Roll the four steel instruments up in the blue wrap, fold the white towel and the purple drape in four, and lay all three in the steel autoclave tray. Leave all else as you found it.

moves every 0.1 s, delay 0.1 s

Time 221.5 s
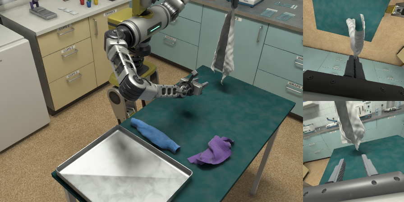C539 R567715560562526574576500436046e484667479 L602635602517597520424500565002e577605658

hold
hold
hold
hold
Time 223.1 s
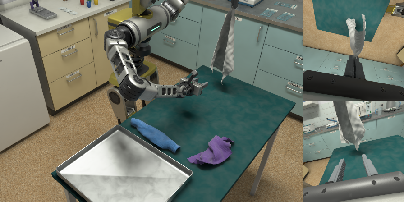C539 R567715560562526574576500436046e484667479 L602635602517597520424500565002e577605658

hold
hold
hold
hold
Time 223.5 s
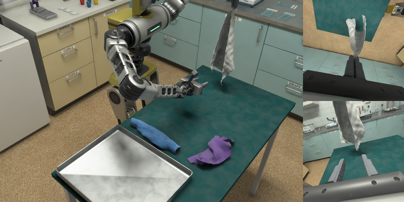C539 R567715560562526574576500436046e484667479 L602635602517597520424500565002e577605658

hold
hold
hold
hold
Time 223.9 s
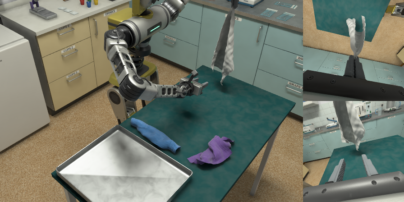C539 R567715560562526574576500436046e484667479 L602635602517597520424500565002e577605658

hold
hold
hold
hold
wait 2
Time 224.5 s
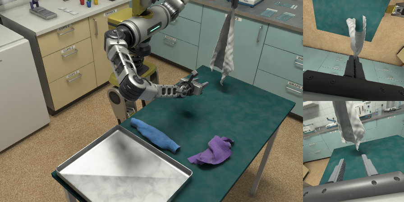C539 R567715560562526574576500436046e484667479 L602635602517597520424500565002e577605658

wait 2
R506499511501495499497
R512499522503490498500
R515499526503488498500
R515499526503488498497
